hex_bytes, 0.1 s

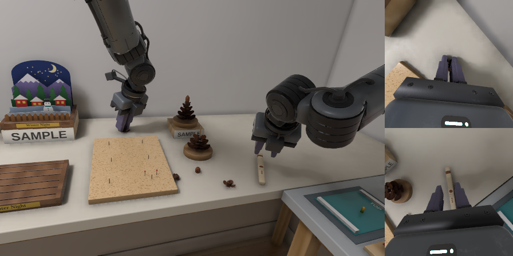R 216 286 548, 12 81 57, 98 1 -21, 30. L -190 334 718, -29 93 23, 62 0 78, 11. Base. Camera 354, 4 41 91, 100 -10 0

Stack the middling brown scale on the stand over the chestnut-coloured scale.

800800800800800800AD58168057BD7F97FF80FE6A800800800
